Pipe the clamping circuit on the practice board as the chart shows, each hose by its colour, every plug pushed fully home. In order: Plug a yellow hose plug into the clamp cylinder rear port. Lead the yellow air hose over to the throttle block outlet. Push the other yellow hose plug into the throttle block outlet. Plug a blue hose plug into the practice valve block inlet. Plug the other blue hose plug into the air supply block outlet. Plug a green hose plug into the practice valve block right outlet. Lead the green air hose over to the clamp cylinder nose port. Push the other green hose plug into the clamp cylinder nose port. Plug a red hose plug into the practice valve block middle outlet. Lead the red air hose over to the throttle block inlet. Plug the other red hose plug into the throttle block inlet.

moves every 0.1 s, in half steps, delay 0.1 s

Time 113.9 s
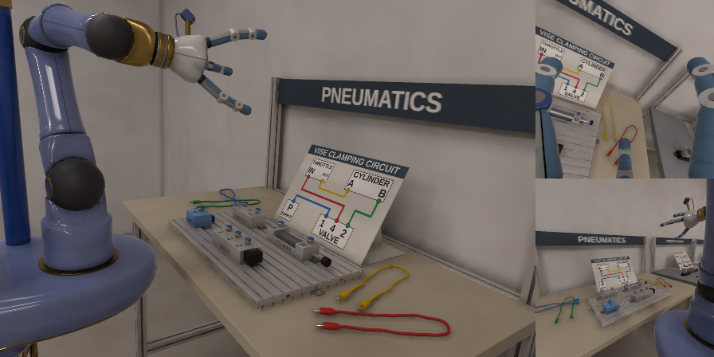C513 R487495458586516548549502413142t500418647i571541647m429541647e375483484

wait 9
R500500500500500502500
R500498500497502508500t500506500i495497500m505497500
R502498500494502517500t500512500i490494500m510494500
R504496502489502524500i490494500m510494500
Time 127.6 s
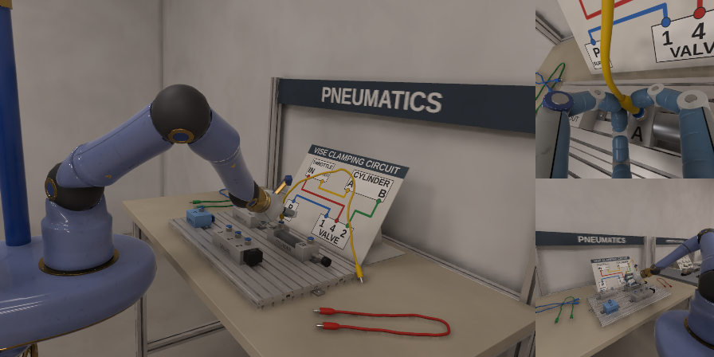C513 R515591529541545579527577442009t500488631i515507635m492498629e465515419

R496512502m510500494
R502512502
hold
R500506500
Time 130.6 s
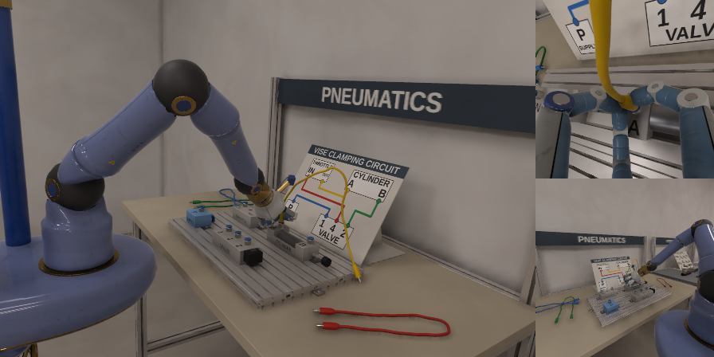C513 R515595529536561570521568430008t500489631i517506634m493498630e462504430

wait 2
Rt500508495i483492490m511497492
Rt500499500i499499500m501500500
Ri500500501m499500500
R500500502t500498500i500500499m498501500
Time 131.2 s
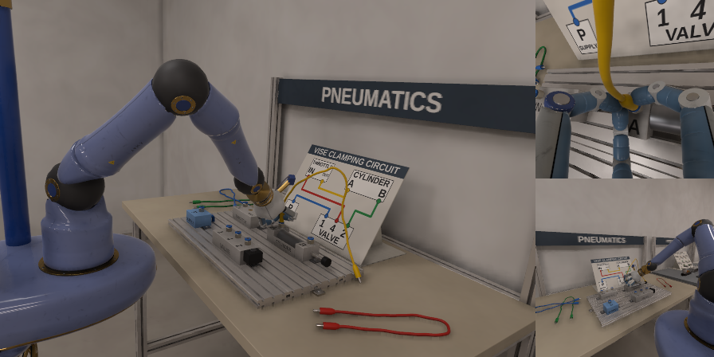C513 R514595529536561570521568430009t500488632i518506635m493499631e462504430

Rt500498499i500501499m498501500
Rt500497499i501501499m497502500
Rt500490501i504504499m490508501
Rt500489502i504505498m490510502
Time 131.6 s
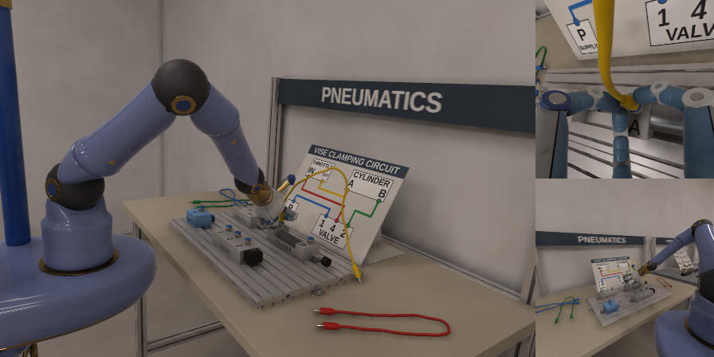C513 R515595529536562570520568430014t500485631i520508634m490500631e462504430

Rt500493501i502505498
Rt500499500i499502499m496506501
Rt500501500i497499500
Rm499504501
R498496496i498499500
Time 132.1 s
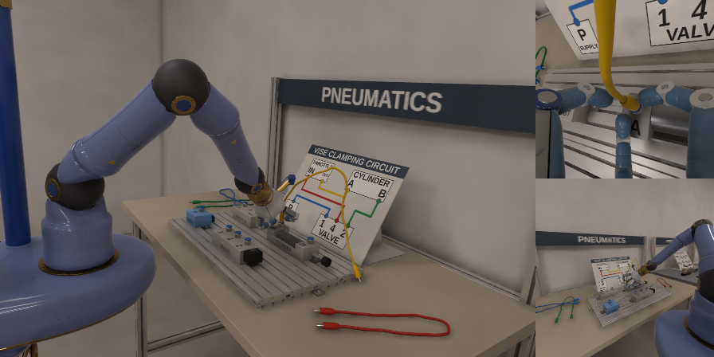C513 R515595529536562570520568430028t500478632i521512633m482508632e462504430

R495488489m498504502
R492474481
R487462473m499500500
R484450470
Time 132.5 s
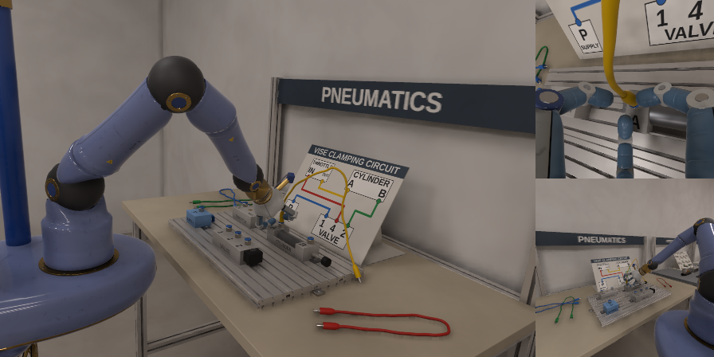C513 R514592527536562570520568430029t500478632i519511633m481512633e460502428

R484438466m501499499
R484428470
R487422473
R492426483
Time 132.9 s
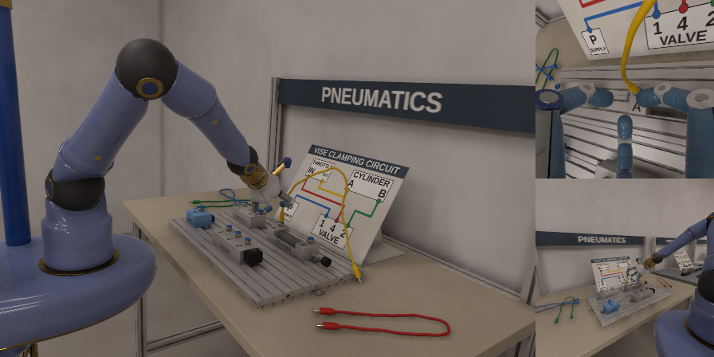C513 R510580520536562570520568429029t500478632i519511633m481511633e449497420

R497434490
R500454496
R500478500
hold
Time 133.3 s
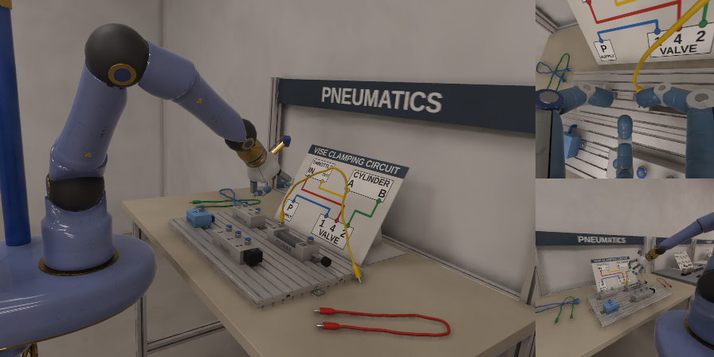C513 R509567517536562570520568429028t500478632i519511633m481511632e440493416

hold
hold
R502498498493496495500
R504498498487492491500
